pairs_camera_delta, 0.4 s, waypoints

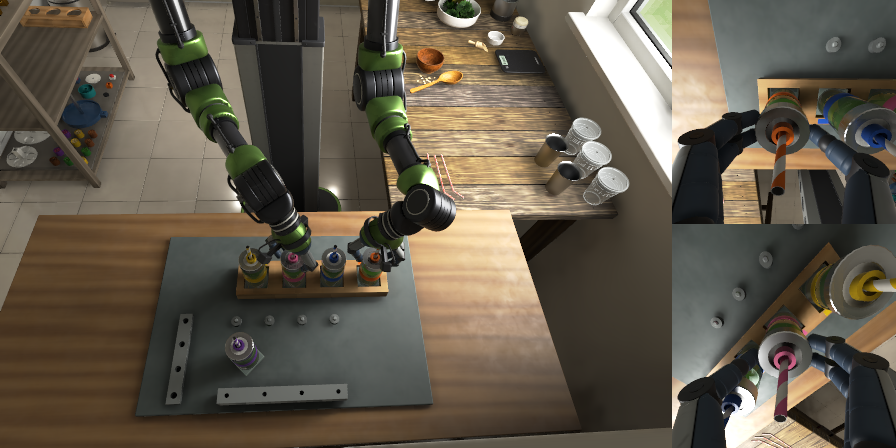R -99 80 879, -7 50 86, -79 -56 26, 50, tips 0 -34 145, 12 33 146, -12 34 146. L 89 80 894, -5 51 86, -100 -6 -3, 50, tips 0 33 145, 12 -34 146, -12 -34 146. Base. Camera 1808, 6 -51 -86

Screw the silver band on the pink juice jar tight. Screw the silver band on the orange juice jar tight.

R: position x=+1 y=+0 z=-1 rotation rx=-1.4 ry=+5.6 rz=+8.7 grip=-14 thumb thumb_x=+0 thumb_y=+13 thumb_z=-3 index index_x=+0 index_y=-10 index_z=-2 middle middle_x=+0 middle_y=-11 middle_z=-2 | L: position x=+0 y=+0 z=+0 rotation rx=-0.3 ry=+5.2 rz=+9.7 grip=-14 thumb thumb_x=+0 thumb_y=-13 thumb_z=-3 index index_x=+0 index_y=+11 index_z=-2 middle middle_x=+0 middle_y=+11 middle_z=-2 | base forward=+0 left=+0 turn_left=+0.0
